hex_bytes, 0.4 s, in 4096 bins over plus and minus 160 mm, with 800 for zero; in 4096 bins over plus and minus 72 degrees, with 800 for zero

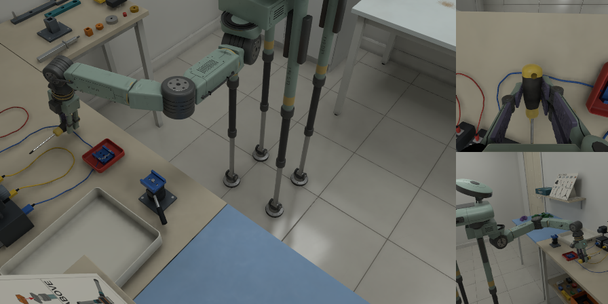R -557 961 947, -24 97 9, 80 25 -55, 32. Base. Camera 1025, -1 76 65, 100 1 0

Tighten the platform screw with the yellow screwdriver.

84EAAA5DC9DF7F358FC0A800800800
